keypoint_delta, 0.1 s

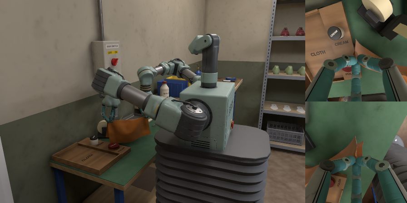R -44 426 1242, -1 100 6, 75 5 -66, 1, tips 0 -10 146, 6 4 145, -6 5 144. L -240 427 1175, -16 99 3, 20 1 98, 0, tips 0 11 145, 4 -4 144, -7 -4 144. Base. Camera 571, 0 27 96, 100 1 0

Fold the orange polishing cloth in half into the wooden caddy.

R480507469497500493485500494t500504498i497498498m502498499 L469508500495497508490498519t500492497i492506494m508505495 B500500500
